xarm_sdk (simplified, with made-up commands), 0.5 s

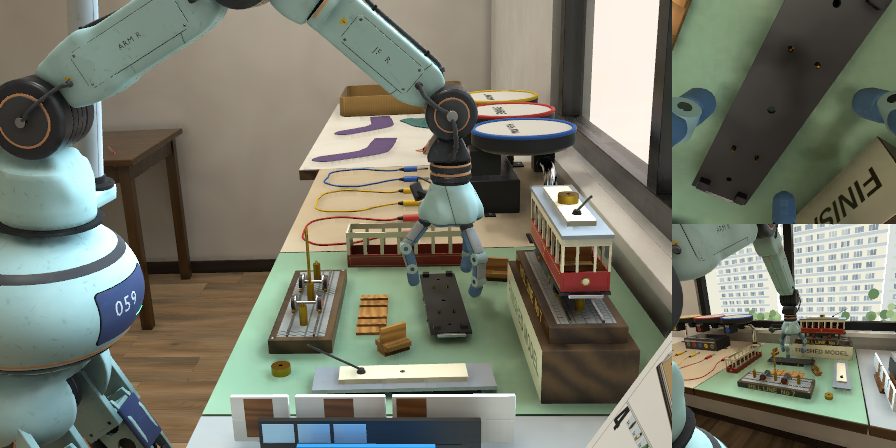R 578 68 56, -1 0 -100, 98 17 -1, 96, tips 0 -56 147, 48 28 147, -48 28 146. Base. Camera 654 -997 478, -22 93 -30, 98 21 -6
arm.set_servo_cartesian([577.7, 67.6, 55.8, -179.7, 0.1, 100.0])
arm.set_gripper_position(573)
arm.move_thumb(0.0, -55.9, 146.5)
arm.move_index(48.3, 28.0, 146.8)
arm.move_middle(-48.4, 28.0, 146.4)
base.move(0.0, 0.0, 0.0)

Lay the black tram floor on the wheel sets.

arm.set_servo_cartesian([578.9, 68.0, 46.3, -179.8, 0.1, 99.9])
arm.set_gripper_position(572)
arm.move_thumb(0.0, -56.1, 146.5)
arm.move_index(48.2, 27.6, 146.7)
arm.move_middle(-48.9, 27.6, 146.8)
